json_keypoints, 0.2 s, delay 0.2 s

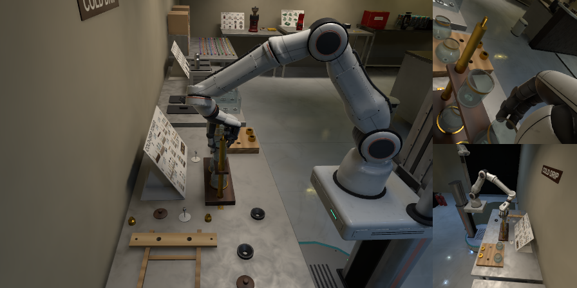R 526 -256 240, 0 -1 -100, -76 -64 0, 50, tips 21 29 176, 34 100 178, 9 100 178, -14 61 79, -31 60 73. Base. Camera 618 702 840, -7 -85 -53, -100 6 3
{"arm": {"points": [526.1, -255.6, 359.6, 553.1, -233.6, 239.5, 499.4, -278.8, 239.7], "thumb": [20.9, 28.8, 176.4], "index": [33.6, 100.0, 178.0], "middle": [8.7, 100.3, 178.0], "ring": [-14.2, 60.9, 79.5], "little": [-31.3, 59.8, 72.6]}, "base": [0.0, 0.0, 0.000]}

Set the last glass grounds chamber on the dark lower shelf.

{"arm": {"points": [525.6, -255.1, 358.4, 555.0, -231.1, 238.3, 496.6, -280.3, 238.5], "thumb": [20.9, 24.7, 176.5], "index": [33.7, 103.4, 178.1], "middle": [8.8, 103.7, 178.1], "ring": [-14.4, 61.3, 79.1], "little": [-30.7, 59.8, 72.6]}}
